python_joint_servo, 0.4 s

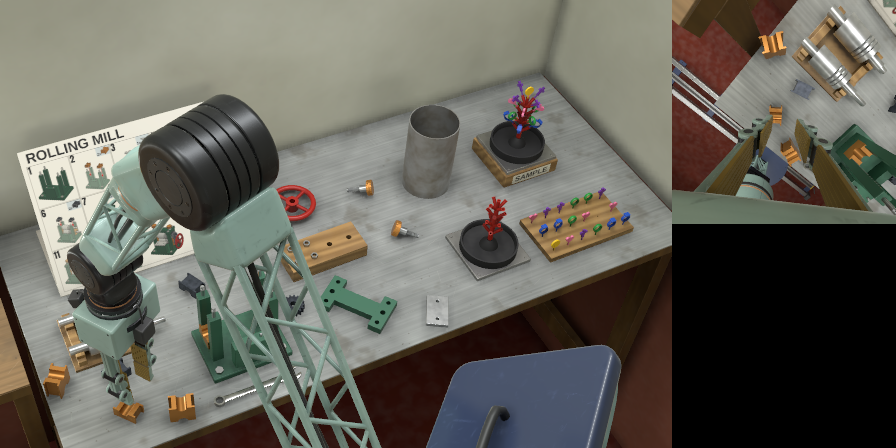R joints 72 24 127 -2 29 -13, 203 -544 85, -2 0 -100, -84 -54 2, 46. Torso joints 33. Base. Camera 411 469 1611, -34 -58 -74, -88 47 4
arm.servo_j([1.253, 0.424, 2.218, -0.038, 0.508, -0.220])
arm.gripper.move(0.046)
torso.move(0.033)
base.move(0.000, 0.000, 0.000)

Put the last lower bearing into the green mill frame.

arm.servo_j([1.230, 0.448, 2.233, -0.001, 0.460, -0.295])
